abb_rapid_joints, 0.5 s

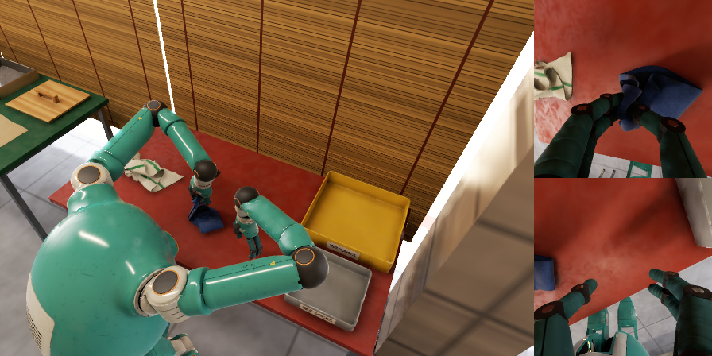R joints 121 68 -89 128 -78 77 0, 380 -130 124, -1 1 -100, -10 -100 -1, 72, tips 0 -45 146, 12 44 147, -12 44 147. L joints 115 54 -85 125 -85 101 11, 380 155 107, 4 38 -92, 11 -92 -38, 0, tips 0 11 145, 12 -3 146, -12 -3 147. Torso joints 415. Base. Camera -47 -652 1135, 49 50 -72, 75 -66 4
T_ROB_R: MoveAbsJ [120.9,67.8,-88.5,128.4,-78.0,77.0,0.0], vmax, fine, tool0;
T_ROB_R: g_MoveTo 71.6;
T_ROB_R: Set_thumb [0.0,-45.0,145.6];
T_ROB_R: Set_index [11.5,43.5,146.8];
T_ROB_R: Set_middle [-11.5,43.9,146.7];
T_ROB_L: MoveAbsJ [115.3,53.7,-84.9,124.9,-84.8,101.0,11.0], vmax, fine, tool0;
T_ROB_L: g_MoveTo 0.0;
T_ROB_L: Set_thumb [0.0,11.4,145.2];
T_ROB_L: Set_index [11.5,-2.6,145.6];
T_ROB_L: Set_middle [-11.5,-2.8,147.2];
Set_torso [415.4];
Set_base [0.0,0.0,0.0];

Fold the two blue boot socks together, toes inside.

T_ROB_R: MoveAbsJ [121.0,68.0,-88.5,128.3,-77.9,77.2,-0.3], vmax, fine, tool0;
T_ROB_R: g_MoveTo 72.2;
T_ROB_R: Set_thumb [0.0,-45.6,145.5];
T_ROB_R: Set_index [11.5,43.7,146.7];
T_ROB_R: Set_middle [-11.5,44.4,146.7];
T_ROB_L: MoveAbsJ [123.3,33.6,-99.2,113.2,-81.9,97.9,6.6], vmax, fine, tool0;
T_ROB_L: g_MoveTo 0.3;
T_ROB_L: Set_thumb [0.0,-8.7,134.1];
T_ROB_L: Set_index [11.5,11.4,137.6];
T_ROB_L: Set_middle [-11.5,14.2,137.2];
